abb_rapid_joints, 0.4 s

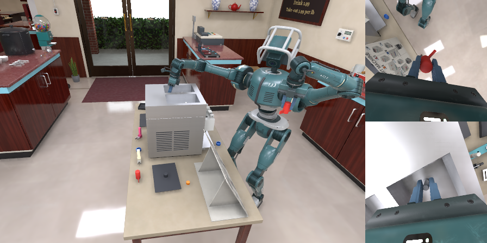R joints 106 54 -91 74 82 -98 64, 559 -419 365, 18 -18 -97, -71 -71 0, 17. L joints 145 48 -118 86 134 -115 -124, 384 291 511, -20 -7 -98, -31 95 0, 27. Torso joints 362. Base. Camera 1332 665 944, -55 -66 -52, -78 62 3
T_ROB_R: MoveAbsJ [105.6,53.7,-90.5,74.0,81.9,-97.7,63.5], vmax, fine, tool0;
T_ROB_R: g_MoveTo 17.0;
T_ROB_L: MoveAbsJ [145.2,48.5,-118.3,86.0,134.4,-115.1,-124.1], vmax, fine, tool0;
T_ROB_L: g_MoveTo 27.1;
Set_torso [362.5];
Set_base [0.0,0.0,0.0];

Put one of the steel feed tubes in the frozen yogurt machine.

T_ROB_R: MoveAbsJ [105.9,53.5,-90.5,74.0,81.7,-98.1,63.4], vmax, fine, tool0;
T_ROB_R: g_MoveTo 24.7;
T_ROB_L: g_MoveTo 0.5;
Set_base [-0.1,-0.1,0.0];
